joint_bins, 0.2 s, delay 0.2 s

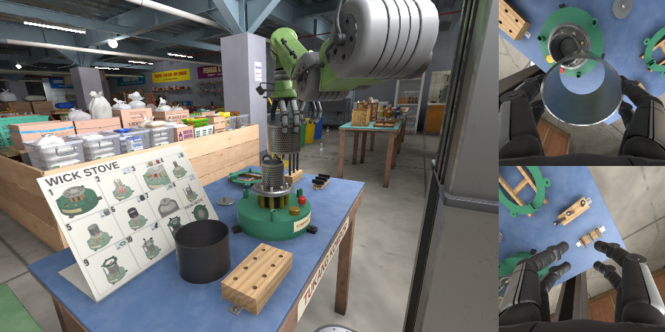R joints 42 -21 91 42 122 145 -156, 382 -472 1059, 0 0 -100, -57 -82 0, 37, tips 18 -27 147, 18 26 147, -18 27 146, -18 -27 147. L joints -50 -13 79 53 105 165 -73, 349 -121 1076, -1 0 -100, 67 -74 -1, 101, tips 19 59 147, 18 -58 147, -18 -58 147, -18 59 147. Torso joints 830. Base. Camera 18 640 1186, 51 -82 -28, -85 -52 -4

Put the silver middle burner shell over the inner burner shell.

128 129 127 128 128 128 128 75 128 128 128 128 128 128 128 128 128 128 128 128 128 129 127 128 128 128 128 174 128 128 128 128 128 128 128 128 128 128 128 128 128 131 150 128
